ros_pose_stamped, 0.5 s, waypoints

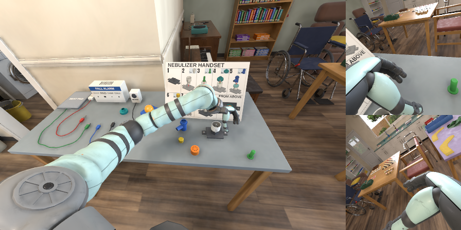R 385 -387 410, 93 27 -23, 21 -94 -28, 81, tips 13 -10 103, 18 89 104, 3 90 105. L 570 39 109, -17 -44 -88, -94 35 0, 53, tips 13 -6 105, 17 -73 106, 3 -71 106. Base. Head 30 36. Camera 134 43 534, 61 40 -68, 50 -86 -6
right_pose: {position: {x: 0.3846, y: -0.3866, z: 0.4098}, orientation: {x: -0.784, y: 0.001, z: -0.596, w: 0.175}}
right_gripper: {position: 0.0806}
right_thumb: {thumb_x: 0.0126, thumb_y: -0.0103, thumb_z: 0.1033}
right_index: {index_x: 0.0178, index_y: 0.0890, index_z: 0.1043}
right_middle: {middle_x: 0.0034, middle_y: 0.0896, middle_z: 0.1053}
left_pose: {position: {x: 0.5702, y: 0.0386, z: 0.1089}, orientation: {x: 0.552, y: -0.797, z: 0.137, w: 0.201}}
left_gripper: {position: 0.0534}
left_thumb: {thumb_x: 0.0128, thumb_y: -0.0060, thumb_z: 0.1048}
left_index: {index_x: 0.0175, index_y: -0.0730, index_z: 0.1058}
left_middle: {middle_x: 0.0035, middle_y: -0.0709, middle_z: 0.1056}
base: {forward: 0.0000, left: 0.0000, turn_left: 0.000}
head: {pan: 0.526, tilt: 0.637}

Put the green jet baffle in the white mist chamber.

right_pose: {position: {x: 0.3851, y: -0.3873, z: 0.4094}, orientation: {x: -0.784, y: 0.000, z: -0.596, w: 0.175}}
left_pose: {position: {x: 0.5371, y: -0.0426, z: 0.0866}, orientation: {x: 0.655, y: -0.714, z: 0.165, w: 0.181}}
left_gripper: {position: 0.0482}
left_thumb: {thumb_x: 0.0128, thumb_y: -0.0086, thumb_z: 0.1047}
left_index: {index_x: 0.0174, index_y: -0.0712, index_z: 0.1051}
left_middle: {middle_x: 0.0035, middle_y: -0.0701, middle_z: 0.1052}
